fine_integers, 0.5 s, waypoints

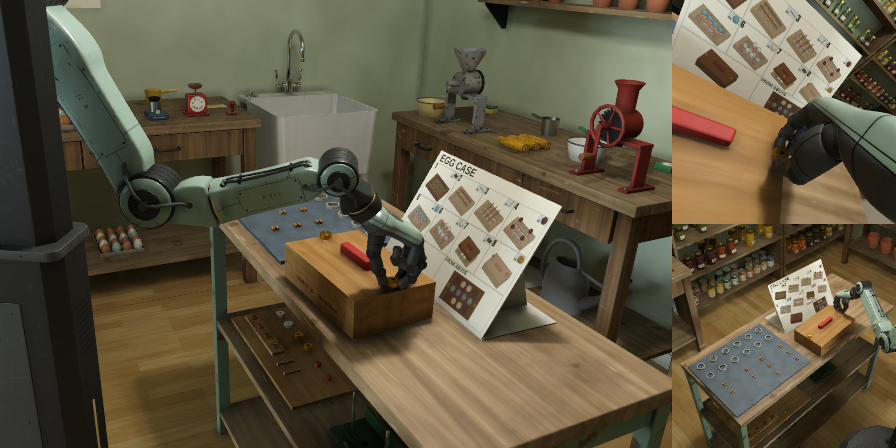R 154 -629 109, 0 0 -100, 33 -95 0, 17, tips 19 39 148, 31 75 149, 6 74 149, -13 51 67. Base. Camera -1001 -585 674, 93 6 -37, 8 -100 4
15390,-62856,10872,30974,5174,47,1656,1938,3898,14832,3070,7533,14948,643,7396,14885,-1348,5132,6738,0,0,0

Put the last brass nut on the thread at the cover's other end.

15448,-62870,10829,31088,-4702,32,166,2344,7326,13358,2770,5647,14243,704,5711,14024,-1351,5135,6730,-4,2,-2
